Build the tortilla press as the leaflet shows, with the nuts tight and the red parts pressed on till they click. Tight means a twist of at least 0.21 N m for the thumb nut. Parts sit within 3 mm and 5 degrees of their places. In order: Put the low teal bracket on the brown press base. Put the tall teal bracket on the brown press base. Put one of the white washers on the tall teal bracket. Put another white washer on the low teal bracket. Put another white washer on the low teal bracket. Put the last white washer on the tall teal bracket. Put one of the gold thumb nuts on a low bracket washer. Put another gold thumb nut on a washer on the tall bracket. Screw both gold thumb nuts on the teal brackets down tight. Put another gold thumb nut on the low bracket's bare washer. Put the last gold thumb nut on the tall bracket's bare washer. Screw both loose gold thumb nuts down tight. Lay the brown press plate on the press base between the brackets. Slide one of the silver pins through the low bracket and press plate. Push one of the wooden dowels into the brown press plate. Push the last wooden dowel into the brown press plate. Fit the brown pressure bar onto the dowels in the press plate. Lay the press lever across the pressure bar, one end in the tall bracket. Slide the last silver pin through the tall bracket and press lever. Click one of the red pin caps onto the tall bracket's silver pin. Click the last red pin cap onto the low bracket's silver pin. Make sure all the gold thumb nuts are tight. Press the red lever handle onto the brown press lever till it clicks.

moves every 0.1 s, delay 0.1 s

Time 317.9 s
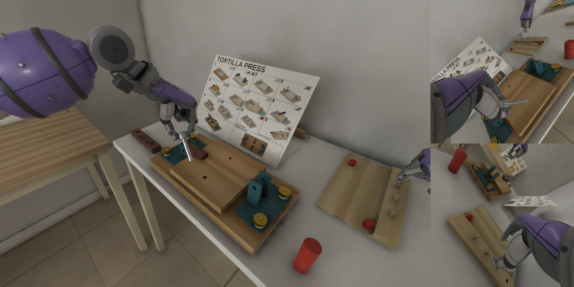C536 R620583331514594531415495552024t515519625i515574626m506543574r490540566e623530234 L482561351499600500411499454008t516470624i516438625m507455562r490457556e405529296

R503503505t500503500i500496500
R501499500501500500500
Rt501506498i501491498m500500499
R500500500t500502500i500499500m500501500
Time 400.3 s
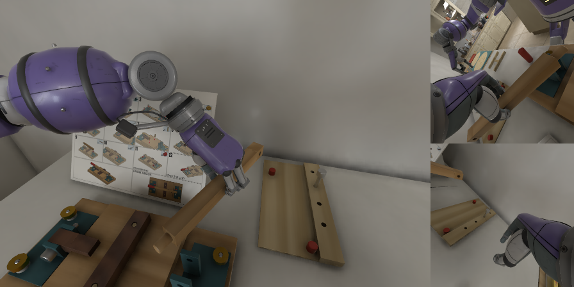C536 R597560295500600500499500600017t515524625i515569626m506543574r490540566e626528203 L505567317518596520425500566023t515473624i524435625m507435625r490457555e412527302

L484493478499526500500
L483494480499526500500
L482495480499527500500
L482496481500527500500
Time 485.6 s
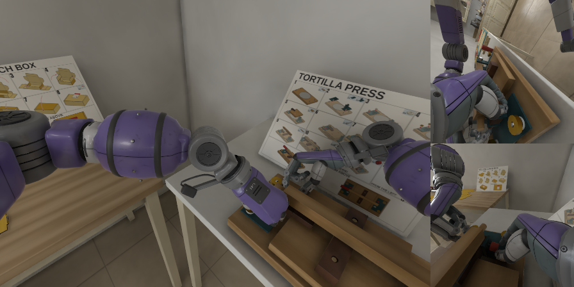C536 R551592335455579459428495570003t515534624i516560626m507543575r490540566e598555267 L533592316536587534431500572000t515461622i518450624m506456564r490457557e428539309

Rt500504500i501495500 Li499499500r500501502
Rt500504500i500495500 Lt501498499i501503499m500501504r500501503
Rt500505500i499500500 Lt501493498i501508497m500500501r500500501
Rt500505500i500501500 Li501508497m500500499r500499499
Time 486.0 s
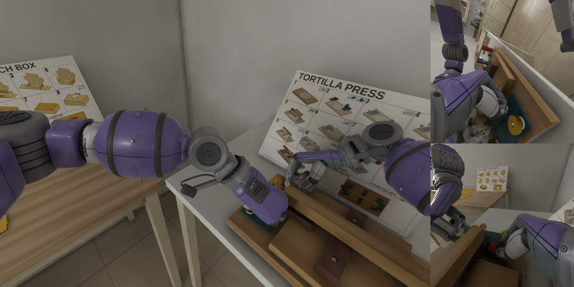C536 R551592335455579460428495570000t515538624i516555626m507543575r490540566e598555267 L533592316536587534431500572000t515462623i518449624m506456567r490459559e428539309

Rt500502500i501498500 Lt501498500i500502500m500500497r500499497
Rt500504498i501492498m500500499r500500499 Lt500501500i499499500m500500498r500499499
Ri501491497m500500497r500500497 Li500499500m500500501r500500501
R500500500t500505498i501491497 Lm500500502r500501502
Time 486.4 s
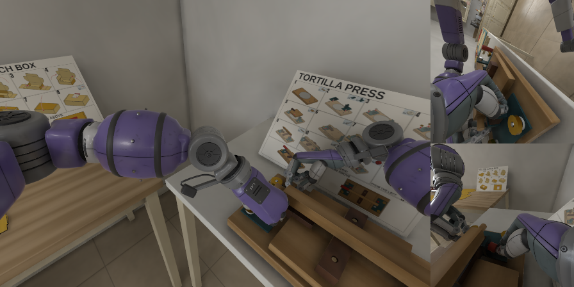C536 R551592335455579460428495570000t515542624i516554626m507544574r490540565e598555267 L533592316536587534431500572000t515462623i517449625m506456564r490457557e428539309

Rt500506498i501492497m500500497r500500497 Lt500499500i500501500m500500503r500501502
Rt501507498i502491497m500500497r500500497 Lt501494498i501506498
Rt501508498i502490497m500500497 Lt501491498i501509497m500500499r500500499
Rt501509497i502489496m500500497r500500497 Lt500497499i500503499m500500497r500499497
R499500499t501510497i502487496m500500497r500501497 Lt500499500i499499500m500500498r500499498
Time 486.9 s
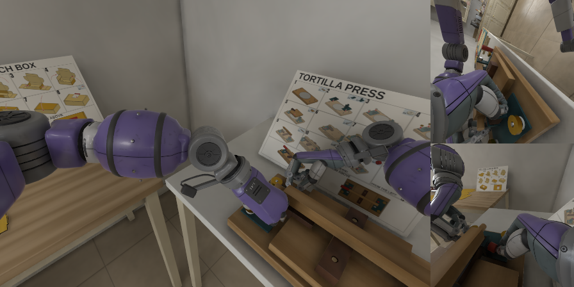C536 R551592335455579460428495570000t515542624i517553626m507544569r490540561e598555267 L532592316536587534431500572000t515462623i518451624m506456567r490458559e428539309

R498500498t501509497i502488496m500500497 Li500499500m500500501r500500501
R497500496t500502499i500495498m500500497r500501498 L502500501t500499500
R496500495t500503499m500501498r500501500 L504500503i500501500m500500502r500501502
R495500495t500503499i499500500m500500502r500500502e506499495 L505500505t500496499i500504499r500501502
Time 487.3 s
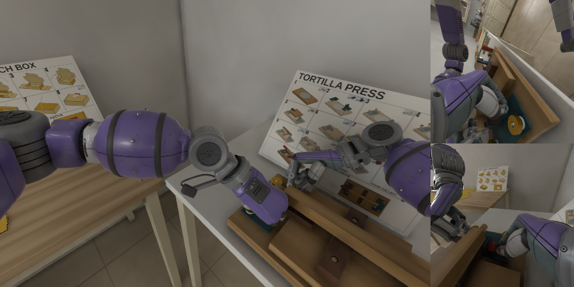C536 R551592334455579460428495570000t515540624i518550625m507544566r490541558e599556266 L533592316536587534431500572000t515462623i517449625m506456566r490458559e429539309

R493501494500500500500t501505499i501499500m500500505r500499504 L506500507t500491497i501508497r499500500
R492502493t501507498i501497499m500499506r500499505 L507499508m500500498r500499498
R491502492t502514495i502488495m499500500r500500501 L507499509m500500497
R490502492m500500497r500501497 L507499510t499490497r500499498
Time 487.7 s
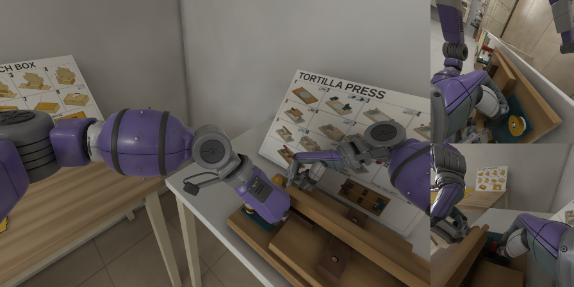C536 R550591334455580461430494571000t514541624i517552626m507544570r490541561e601555264 L533592316535588533431500573000t517463624i518452624m506456567r489458559e430539310

R489503492t503513496i503485494r500500497 Lm500499498r500499498
Rm500500497r500501497 L507499510m500499498
Rm500500497r500501497
R491502494 L504499508
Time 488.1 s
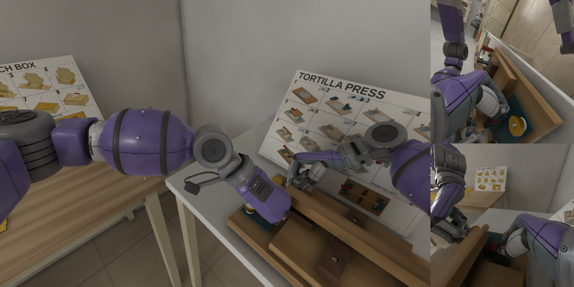C536 R550591334455581462430494571000t514543624i517552626m507544566r490541559e601555264 L534592316535588532431501573000t518463624i518452624m506455564r490457556e430539310

R494502497m500501498r500501498 L501499506
R498502500 L498499502
R502501503m500501499 L496499498
R503500503 L496500497
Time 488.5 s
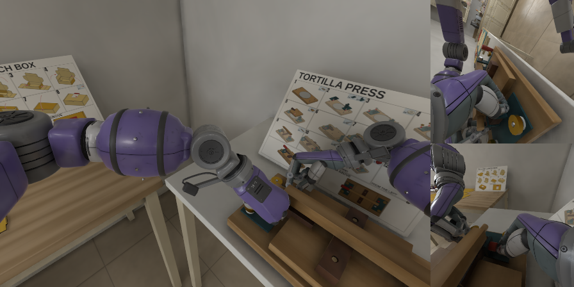C536 R551592334455580461429495570000t514543624i519552626m506544564r490543556e600555265 L533592316535587534431500572000t517462624i518451624m506455563r490457556e429539309

Ri500487495 Li501508497
Lt500500501i500499501m500502512r500503510
R500501501 Lt500498501
Lt500497501i500499501
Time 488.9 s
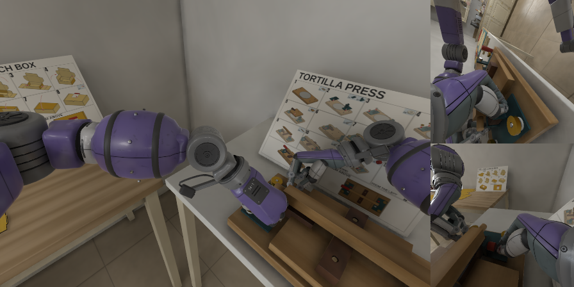C536 R551592335455580460429495570000t514543624i518552626m506545563r490543556e599554266 L532592316536587534431500572000t515461624i517450625m506456565r490458558e428539309

Ri501487495 Lt500495500
Rt501506498i500493498m500501499r500501499 Lt500495498i500505498m500499500
Rt501503498i500496498m500500499r500500501 Lt501491497i501510497m500500497r500500498
Rt501494499i500505500m500499505r500498504 Lt501495498i501504498r500500497
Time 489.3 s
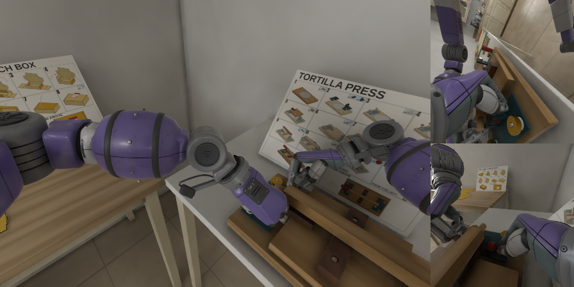C536 R551592335455580460429495570000t514542624i516552626m506545563r490543556e599555266 L532592316536587534431500572000t515460625i517449626m506457575r490460566e428539309

Rt501485500i499514501m500498510r500496507 Lt500495499i500501500
Rt501484500i499516500m500499510r500497507 Lt501493498i501504498m500500498
Rr500499506 Li501505498m500499498r500499498
Rt500495500i499506500r500500504 Li501505498m500499498
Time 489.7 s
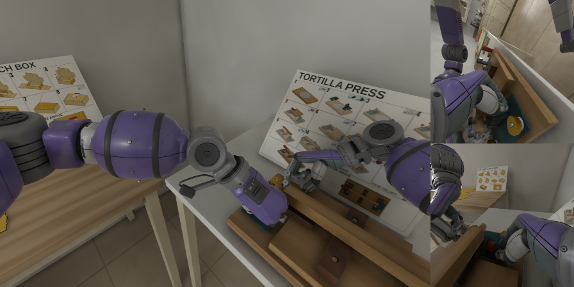C536 R551592335455580460429495570011t515528624i516565626m506544572r490540563e599555266 L532592316536587534431500572000t515460625i517449625m506457571r490460563e428539309

Rm500500501 Lm500500498
Rm500500501 Lt501495499r500500499
Ri499502500 Li501505499m500500499
Rt500501500 L500500500t501496498
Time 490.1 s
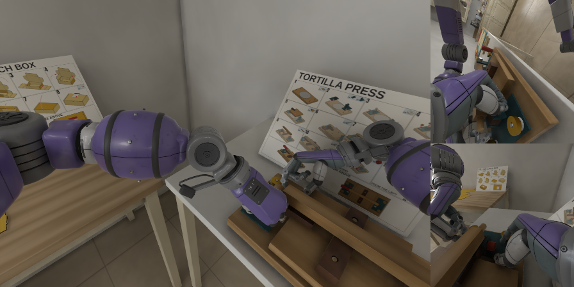C536 R551592335455580460429495570015t515525624i515567626m506544574r490540566e599555266 L532592316536587534431500572000t515459625i517448625m506456569r490459561e428539309

hold
hold
R498500498 Li500504498
R494500494i499502500 Li500503499
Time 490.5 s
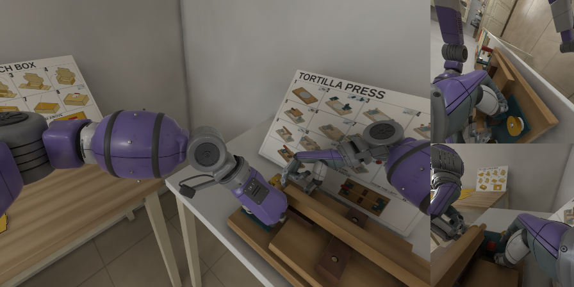C536 R551592335455580460429495570015t515526624i515567626m507544574r490540566e599555266 L532592316536587534431500572000t515460624i518449626m506456568r490459561e428539309

R492500492
R493500493 Lt500496499i501500500m500500501
R496500495i500501500 Lt500495498i500501499r500500501
Li500502499
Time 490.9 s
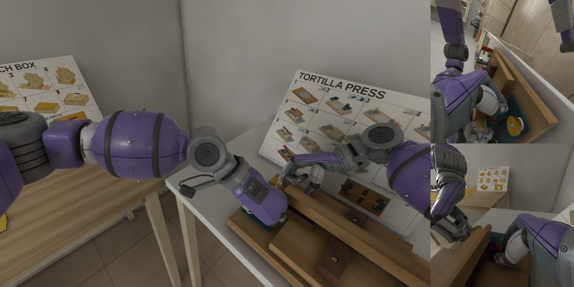C536 R549592332455580460429495570015t515526624i514569626m507544574r490540566e601556264 L532592316536587534431500572000t515461624i518450625m506456569r490459561e428539309

Lt500496499i500500499
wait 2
Lt501496498i500499500m500500501
Li500498500r500500501
Rt500502500i500497500 Lm500500501
Rt500504500i500495500 Lt500495499i500500499
Lm500500499r500500499
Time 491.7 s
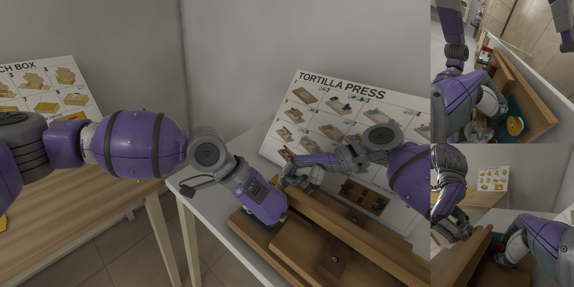C536 R548592332455580460429495570013t515528624i515567626m507544574r490540566e601556263 L532592316536587534431500572000t514462624i518451625m506456570r490459563e428539309

Rt500503500i501495500
Rt500503500i501495500 Li500499500
Ri501495500 Lt500496498i500498500
Rt500499500i500499500
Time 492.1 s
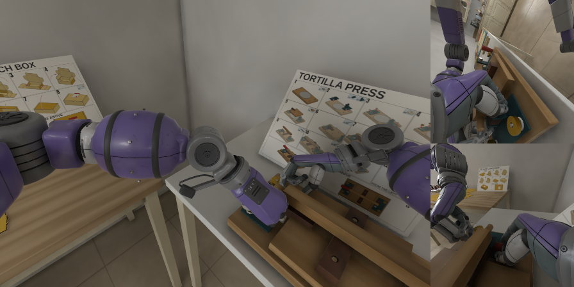C536 R548592332455580460429495570008t515530624i516563626m507544574r490540566e601556263 L532592316536587534431500572000t514462624i518451625m506456569r490459562e428539309

Rt501504499i501495498m500500499
Rt501509497i501490496m500500497r500500497 Lt501495499i501499500
Rt501513497i502487496 Lt501495499
Rt501512497m500500497r500500497 Li500499500m500500499r500500499
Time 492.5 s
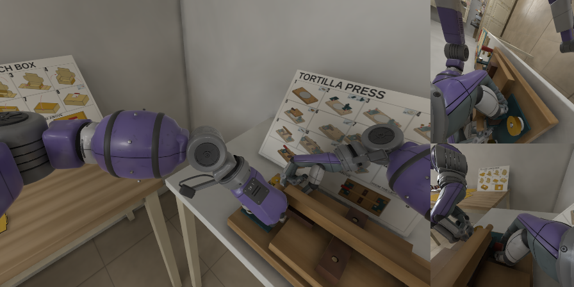C536 R548592332455580460429495570007t515531624i516561625m507544572r490540564e601556263 L532592316536587534431500572000t514462624i518451625m506456569r490459562e428539309

Rm500500497r500500497
Rm500500497
R501500501m500500497r500500497 Lt500496498
Rm500500497r500501497
R501500502
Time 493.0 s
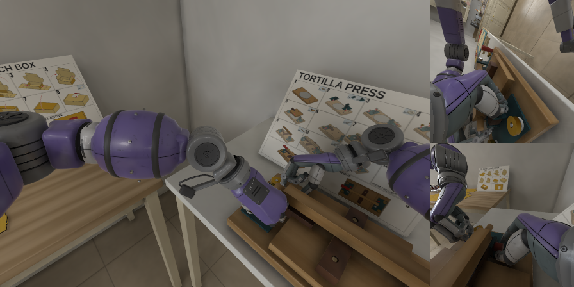C536 R549592332455580460429495570006t515531624i516560625m507544568r490540560e601556264 L532592316536587534431500572000t514462624i518451625m506456568r490459561e428539309

R502500502m500500497r500501498
hold
Rm500500497r500501498 Li500498500
Li500498500
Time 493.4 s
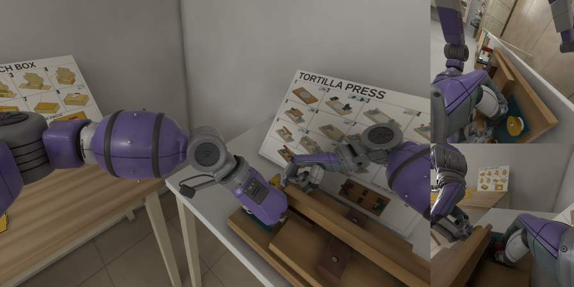C536 R549592332455580460428495570006t516531624i516560625m507544565r490541557e601556264 L532592316536587534431500572000t514462623i518451625m506456568r490459561e428539309

Li500498500
Rt501509497i501491497m500501499r500501500 L500499500i500498500
Rt500503499i500497499m500501500r500500501 L498494498i500498500
Rt500499500i500501500m500500501 L495488496i500498500
Rt500499500i500501500r500499500 L494481494i500498500
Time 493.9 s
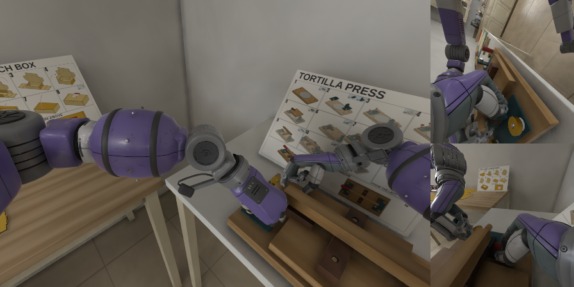C536 R549592332455580460428495570008t516530624i516561625m507545563r490542557e601556264 L531590315536587534431500572000t514462623i518451625m506456568r490459561e427539309

R502499501t500498500i500502500 L494474494i500498500e494483499
R502494502t500498500i500502500 L498467497i500498500
R503487503t500497500i500503500 L502462502t500496499i500498500
R503483503t500499500i500503500m500500501r500500501 L503466503i500498500
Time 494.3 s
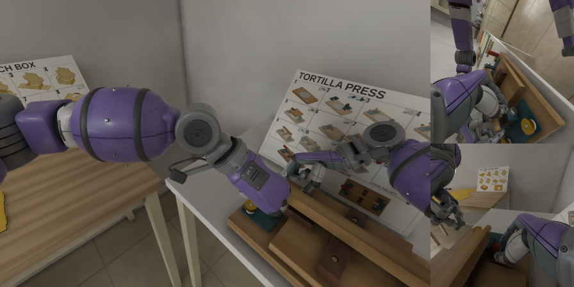C536 R550590333455580460429495570011t516528624i516564626m507544564r490541556e601555264 L530577313536587535431500572000t514462623i518451625m506456568r490459561e424532308

R504479504i499503500m500499505r500499505 L503474502i500498500
R504469504m500500506e502483504 L502487501i500498500
R503457504m499500506r500499506e503477505 L501495501i500498500
R501450500m500500502r500500505e504477504 Li500498500
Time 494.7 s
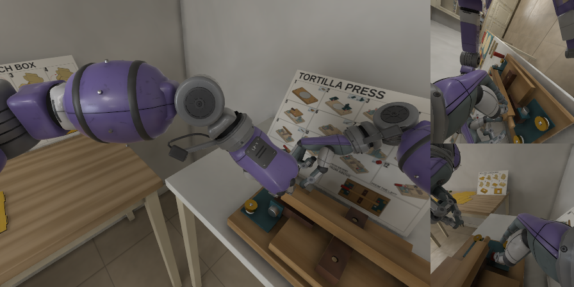C536 R551576335455580460429494570013t516527624i515567626m507544570r490540562e601548266 L531568314536587534431500572000t514462624i518451625m506456568r490459561e426528309

R497448497m500500502r500500504e504477503 Li500498500
R497454497m500500502 Li500498500
R498469498 Li500498500
R499484500m500500502 Li500498500
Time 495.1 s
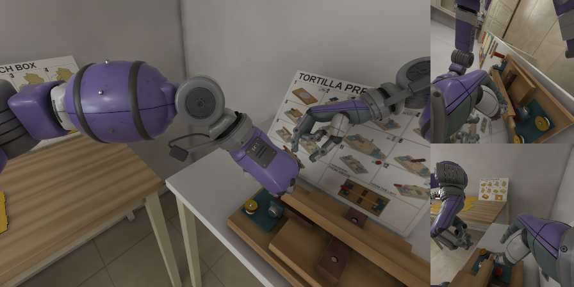C536 R551559334455580460429495570013t516527624i515567626m507544572r490540566e603541267 L531569314536587534431500572000t514462624i519451625m506456568r490459561e426528309

Rm500500502 Li500498500
R500500500 Li500498500
R500500500 Li500498500
Rt499500500 Li500498500
R500500500t499496501i500505501m499500504 Lt500497499i500498500
Rt499484502i500518502m499504522 Li500498500
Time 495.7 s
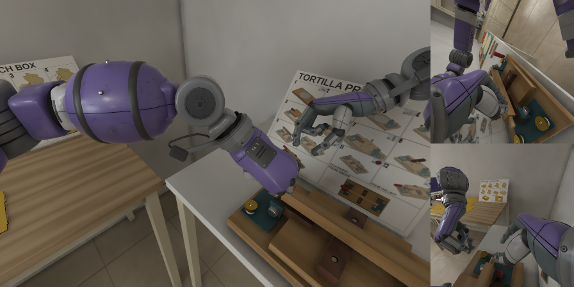C536 R550556334455580460429495570013t515527624i515567626m506544574r490540566e602539268 L531569314536587534431500572000t514462624i519451625m506456568r490459561e426528309

Rt500471501i503529500m498527543 Li500498500
Rt500467498i506530498m499551545 Li500498500
Rt501475497i506521497m499550529 Li500498500
Ri506511497m502536507 Li500498500
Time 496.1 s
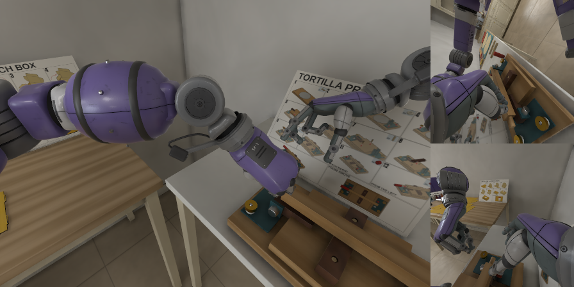C536 R550556334455580460429495570078t515496625i519600626m504578623r490540566e602539268 L531569314536587534431500572000t514462624i519451625m506456568r490459561e426528309

Ri503504499m502519500 Li500498500
Li500498500
Lt500498499i500497500
Lt500502500i500490502m500501503
